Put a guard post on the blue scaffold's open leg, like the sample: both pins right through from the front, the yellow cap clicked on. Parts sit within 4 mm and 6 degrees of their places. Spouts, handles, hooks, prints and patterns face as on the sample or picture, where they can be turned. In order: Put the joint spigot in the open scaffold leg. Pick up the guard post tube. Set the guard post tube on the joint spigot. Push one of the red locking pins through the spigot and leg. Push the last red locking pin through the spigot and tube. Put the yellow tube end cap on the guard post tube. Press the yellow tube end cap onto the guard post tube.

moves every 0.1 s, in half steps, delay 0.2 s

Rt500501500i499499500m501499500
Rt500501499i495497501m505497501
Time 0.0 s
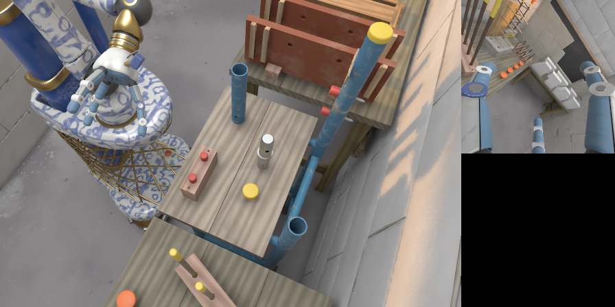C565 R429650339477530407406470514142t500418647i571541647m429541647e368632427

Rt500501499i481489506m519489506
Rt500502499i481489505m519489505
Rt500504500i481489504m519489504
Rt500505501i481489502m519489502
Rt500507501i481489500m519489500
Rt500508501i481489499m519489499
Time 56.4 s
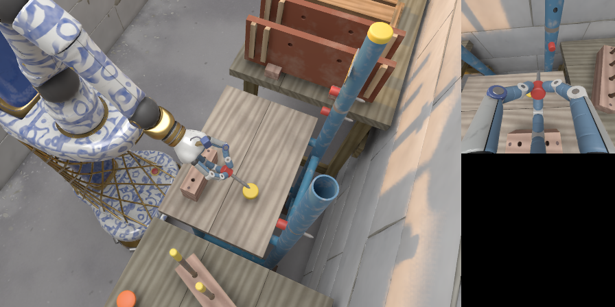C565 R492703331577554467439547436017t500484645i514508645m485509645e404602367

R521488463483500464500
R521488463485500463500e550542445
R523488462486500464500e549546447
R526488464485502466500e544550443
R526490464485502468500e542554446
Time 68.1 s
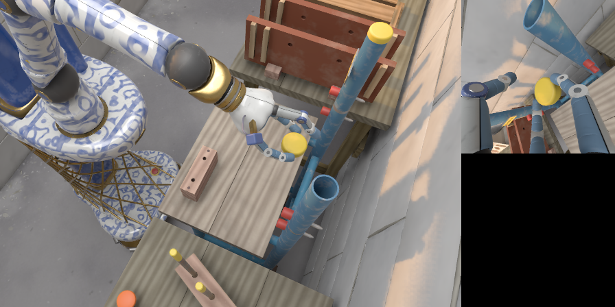C565 R528643324578558477444582516060t500452646i530515653m471514653e408602373

R529436436
R523450449
R516466461
R508482478
hold
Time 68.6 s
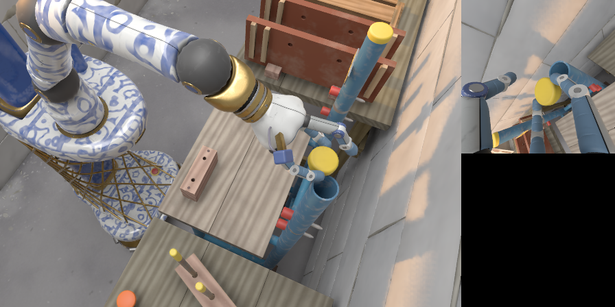C565 R536627307578558475444581516060t500452646i530515653m471514653e420609363

hold
hold
hold
R502500483
R502504467
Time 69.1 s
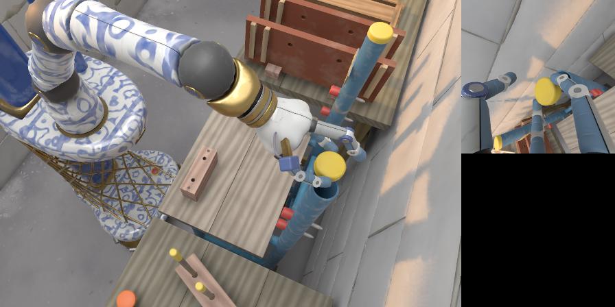C565 R536625306578557475445582516060t500452646i530515653m471514653e420610362

R501512469
R500516482
R498518493
R500520497
R502522501
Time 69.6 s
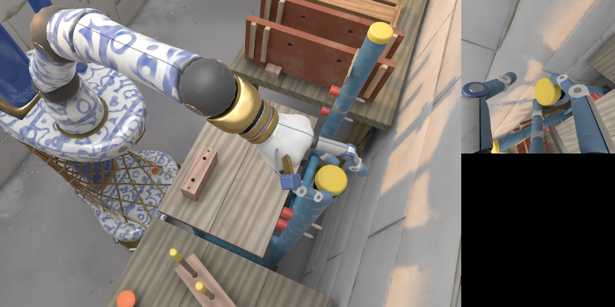C565 R536628300578557475445582516060t500452646i530515653m471514653e422612359

R500520503
R499512502
hold
hold
hold
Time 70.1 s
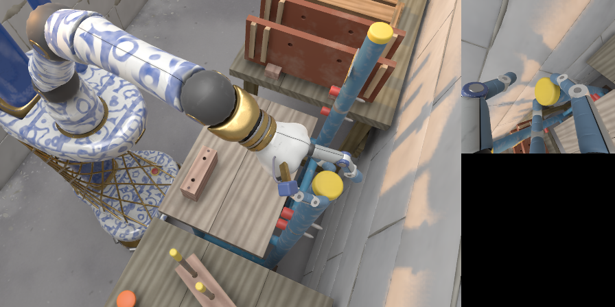C565 R536633300578557475445582516060t500452646i531514653m471514653e421611359

Ri493499499m507499499
Ri499500500m500500501
R503500500t500499500i501501500m499501500
Rt500498500m499501499
Rt500497500i502502499m499502499
Rt500496500i502502499m498502499
Rt500492500i502504496m497503497
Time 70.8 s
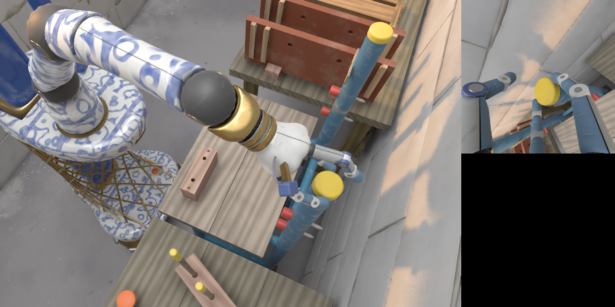C565 R537633300578557475445582516063t500451646i533515653m469515653e421611359

Ri501503495m497503495
Rt500497500i503504495m496504495
Rt500501500m495504497
Rt500504500i502502498m497503498
Rt500505500i500501499m499501499
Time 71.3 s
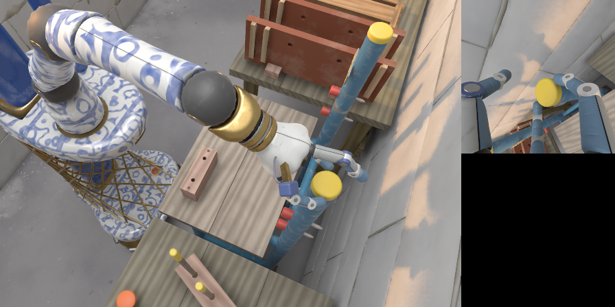C565 R537633300578557475445582516074t500443647i535519648m466519648e421611359

R500494500t500505500
R504486498t500504500m501500500
R504486498t500504500
Rt500504500
Rt500505500
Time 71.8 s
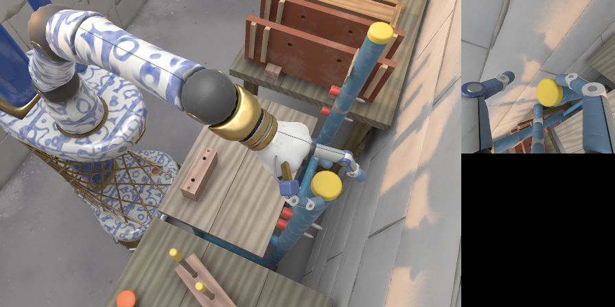C565 R537631300578557475445582516072t500450647i535520647m465520647e422612359

Rt500505500
Rt500505500
Rt500513500i489493500m512493500
Rt500510504i493496503m507496503
Rt500509505i492496503m507496503
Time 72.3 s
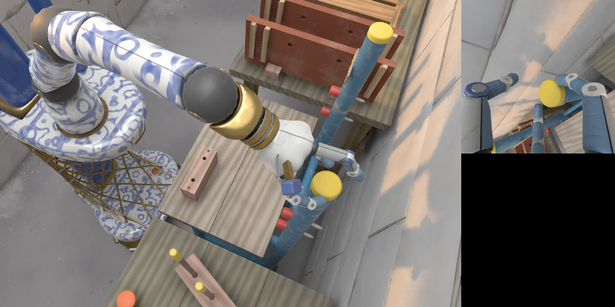C565 R537630299578557475445582516066t500457647i535520647m465520647e422612359

Rt500511503i492496502m508495502
Rt500517499i492496502m509495501
Rt500520496i491497501m508496501
Rt500517496i491498501m509497501
Ri488499500m511497500
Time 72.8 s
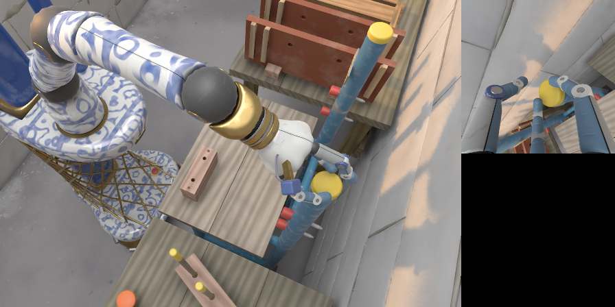C565 R537630299578557475445582516035t500478650i526513651m476513650e422612359

R501500498t500505499i488499499m512498499
Ri488500498
hold
hold
R502510501
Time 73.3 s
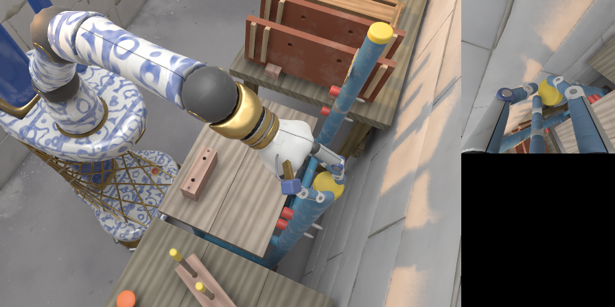C565 R537630299578557475445582516024t500492647i524512653m477511653e422612358

R502520501
R500524500
R501526498i489505498m510504498
R504530498i491508499m508507499
R507532498i492511500m507510500
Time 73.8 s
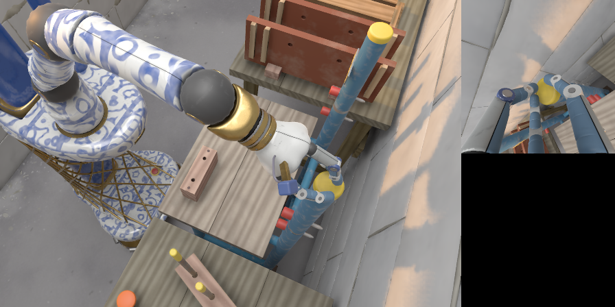C565 R536632300579556474446583515021t500492647i524504652m477503652e421611359

R507536498i488509499m511508499
R507540498
R507542498
R508544497503500505500
hold
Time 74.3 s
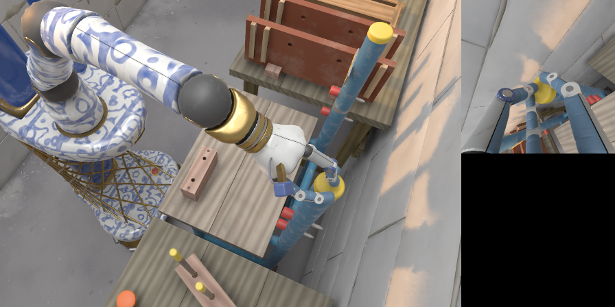C565 R536635300579555474447583515021t500492647i524495650m477494650e420610360

hold
hold
R511540496
R511544496
hold
Rt500502499
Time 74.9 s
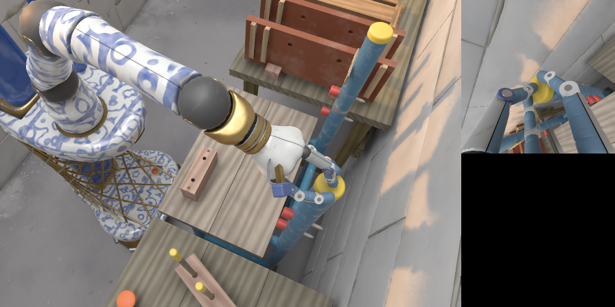C565 R536636300579555473447584515024t500491647i524491648m477490648e419610360

Rt500504498
Rt500505497
R512538495t500504498i492513502m507512502
R512516495t500501500i498503501m502503501
R514492493t500499500i500501500m499501500
R508466499t500498500i501501500
R490444512t500497501i503501500m497501500
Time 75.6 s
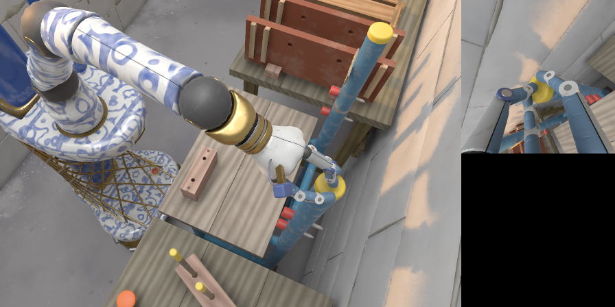C565 R537635299578557474445582516023t500491647i524491648m478491649e421611359

R454448532t500493500i499509499m500509499
R430468548t500489500i500512499m499512499
R420478558t500485499i501517499m498517499
R422482557t500484499i507515499m492516499
R438486544t500483499i509515499m490516499
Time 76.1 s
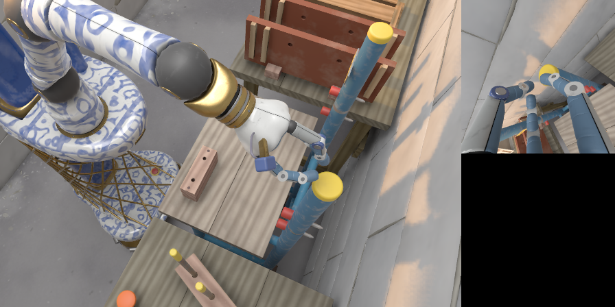C565 R524625309578557474445582516029t500479647i524503647m477502647e408603368

R457492531t500488500
R478496516i505506500
R493498505i502503500m498503500
hold
hold
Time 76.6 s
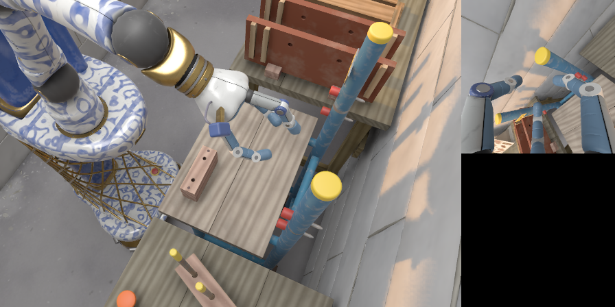C565 R514622316578557474445582516059t500462646i532518647m467518646e398599375

hold
hold
hold
hold
hold
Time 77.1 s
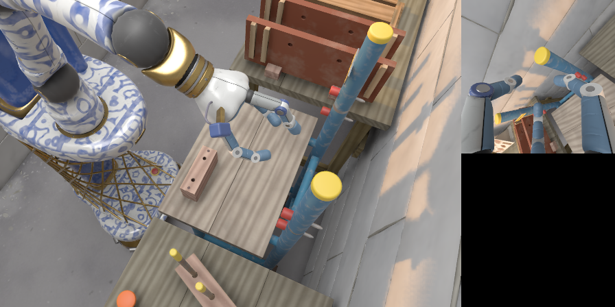C565 R514622316578557475445582516059t500462647i533519647m467519646e398599375

hold
hold
hold
hold
hold
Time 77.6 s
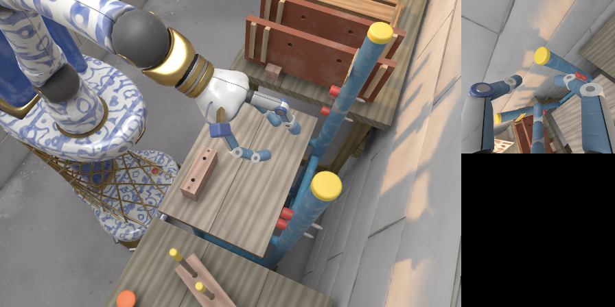C565 R514622316578557475445582516059t500462646i533519647m467519646e398599375

done
